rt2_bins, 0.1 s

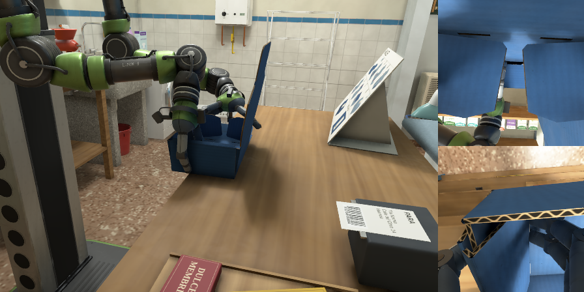R 478 -116 881, 10 -1 -100, -3 100 -1, 33, tips 0 -24 144, 12 27 145, -12 26 146. L 505 88 915, 0 -91 -42, 100 -1 3, 126, tips 0 102 127, 12 -91 135, -12 -96 132. Base. Camera 715 -779 1206, -23 90 -37, 97 25 3

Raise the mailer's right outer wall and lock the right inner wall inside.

0 128 128 128 128 128 128 216 128 125 130 128 131 129 128 131 129 128 128 128 128 128 128 0 128 128 128 128 128 128 128 128 128 128 128 128
